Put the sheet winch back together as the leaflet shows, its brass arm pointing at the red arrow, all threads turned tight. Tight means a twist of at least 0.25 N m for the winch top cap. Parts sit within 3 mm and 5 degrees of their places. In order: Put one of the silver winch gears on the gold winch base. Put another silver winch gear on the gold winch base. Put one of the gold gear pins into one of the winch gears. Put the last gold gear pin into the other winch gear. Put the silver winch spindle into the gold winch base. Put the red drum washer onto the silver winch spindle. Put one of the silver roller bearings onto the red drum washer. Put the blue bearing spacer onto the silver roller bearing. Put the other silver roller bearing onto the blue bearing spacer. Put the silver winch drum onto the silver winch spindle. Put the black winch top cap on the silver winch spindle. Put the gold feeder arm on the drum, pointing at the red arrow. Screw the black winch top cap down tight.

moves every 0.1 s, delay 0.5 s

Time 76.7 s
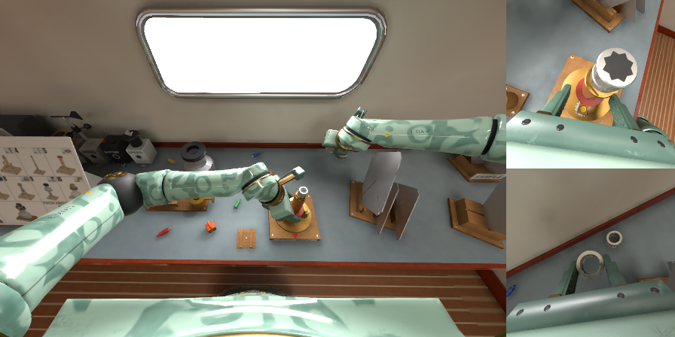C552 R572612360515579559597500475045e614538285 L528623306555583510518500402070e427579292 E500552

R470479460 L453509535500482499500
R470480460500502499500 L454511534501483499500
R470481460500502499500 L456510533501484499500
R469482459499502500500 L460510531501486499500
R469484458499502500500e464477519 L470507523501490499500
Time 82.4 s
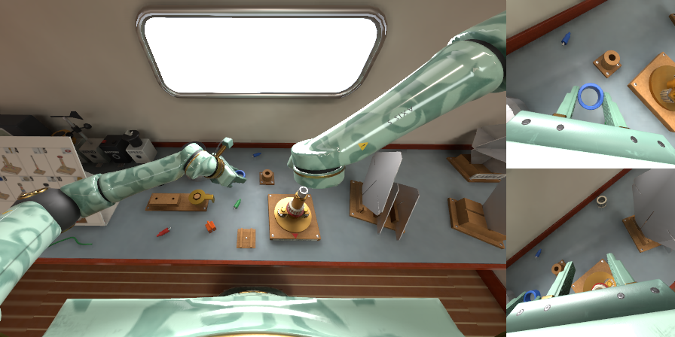C552 R545596325531579553586500449066e584507296 L487622338548581535559500419043e399574283 E500552

R535522536501507500500 L541475471500507500500
R536523534501507500500 L543482469500507500500
R538525532501507500500e510533502 L545487469500507499500
R539526529501506500500 L544492469500506499500
R540527527501506500500 L542496471500506500500
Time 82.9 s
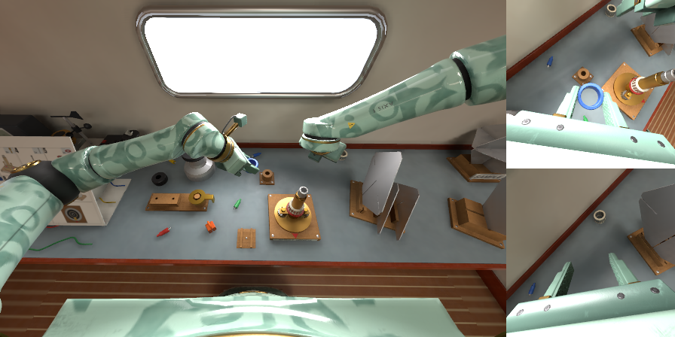C552 R560606348539578549578499438066e589517298 L502599328552581528548500412043e407565293 E500552

R539527524501506499500 L534498476500505500500
R537526521501505499500 L523499483
R530521516500504500500e501528499 L512499490500501499500
R522515509e503523498
R512509504501501500500
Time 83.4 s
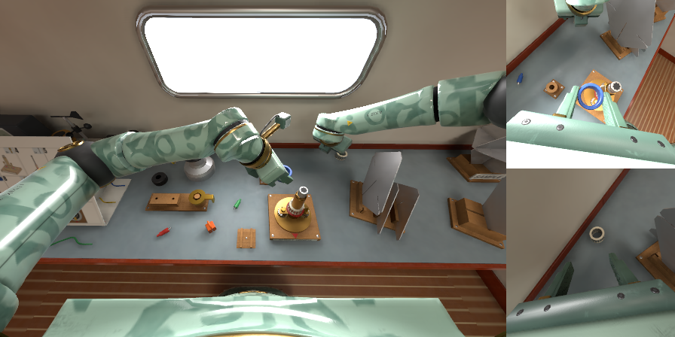C552 R579618366545578544570500429066e593532299 L525592313555581522538500407043e427563300 E500552

hold
R500501500
hold
R500500500
hold
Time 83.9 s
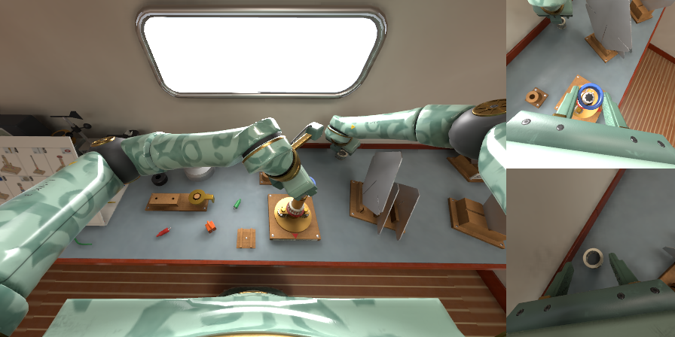C552 R595629375548578540564500424066e594544298 L534591307556580520534499406043e433563301 E500552

L500500499
R501503501 L500503499
R504510503 L501508499
R506517504 L501512499500500501500
R505521503 L500514499
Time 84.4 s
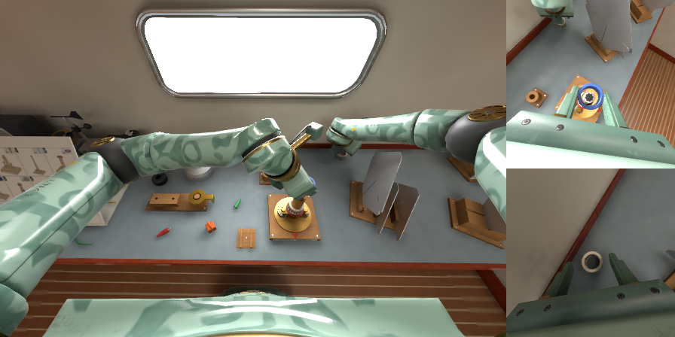C552 R595630375548578541564500423066e594545299 L533591307556580520534499406043e433563301 E500552

R503520502 L500515499
R501514500 L500516499
R499508500 L500515499
R500503500 L499515500
R500501499500500500460 L499519500
R500499499500500500460 L500524499
